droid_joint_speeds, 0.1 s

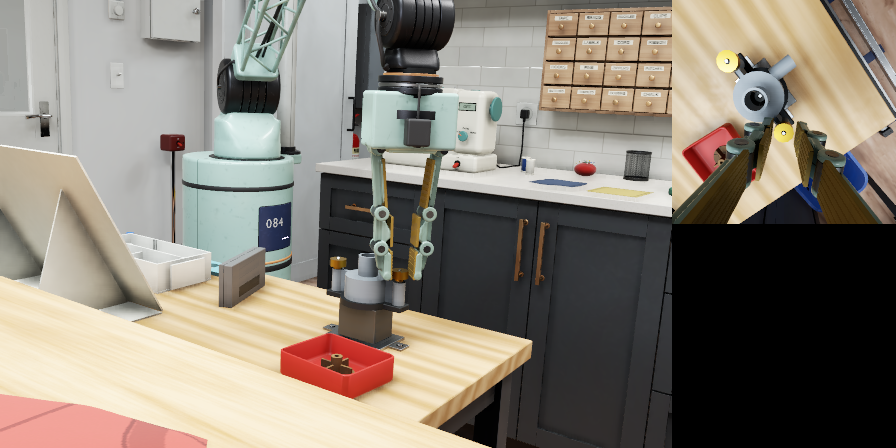R joints 32 50 81 0 48 13, 804 -492 951, 1 -1 -100, 71 71 0, 30. Torso joints 153. Camera 1314 -1351 1196, -58 79 -19, 80 60 4

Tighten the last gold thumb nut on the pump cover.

[0.00, -0.03, 0.04, 0.00, -0.05, -1.54, 0.83, 0.000]
